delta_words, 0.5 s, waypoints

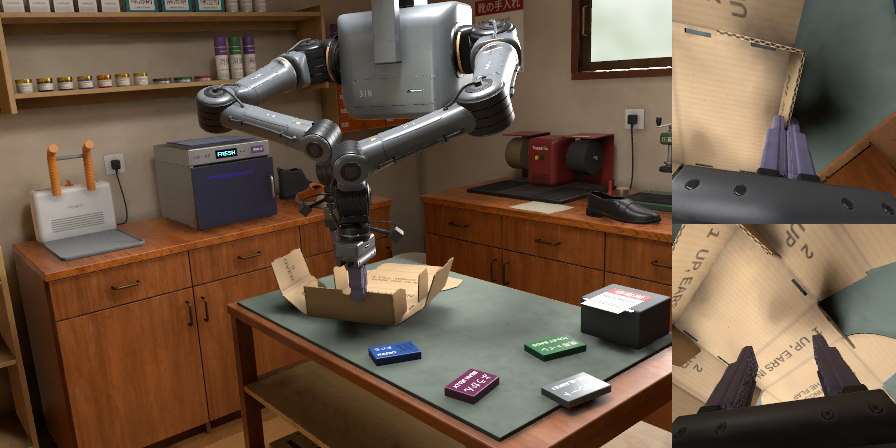R 3 415 1465, 11 99 -8, -49 12 87, 61. L 18 452 1299, 0 100 1, -44 1 -90, 3. Base. Camera 1359, -2 22 97, 100 7 0

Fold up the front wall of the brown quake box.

R left 12 up 1 away 32 tipaway 4 cw 37 tipleft 2 open 23 L down 7 tipnear 1 close 3 B500500500
